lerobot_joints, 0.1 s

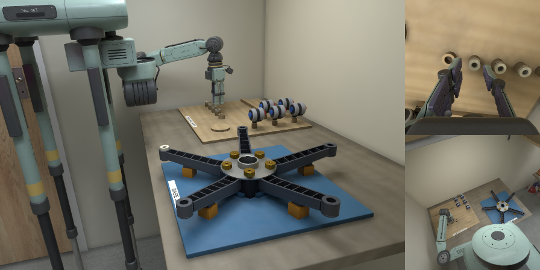R joints -91 97 75 117 -103 -100 144, 578 221 87, -1 -1 -100, -14 99 -1, 37. Torso joints 595. Base. Camera 181 -1066 419, 23 91 -35, 96 -26 -6
{"j1.pos": -91.5, "j2.pos": 96.6, "j3.pos": 75.2, "j4.pos": 117.4, "j5.pos": -103.4, "j6.pos": -100.0, "j7.pos": 144.1, "grip.pos": 31, "t1.pos": 594.6, "forward.pos": 0.0, "left.pos": 0.0, "turn_left.pos": 0.0}

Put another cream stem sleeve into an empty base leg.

{"j1.pos": -91.0, "j2.pos": 96.6, "j3.pos": 75.5, "j4.pos": 116.6, "j5.pos": -102.5, "j6.pos": -99.9, "j7.pos": 144.6, "grip.pos": 31, "t1.pos": 594.6, "forward.pos": 0.0, "left.pos": 0.0, "turn_left.pos": 0.0}
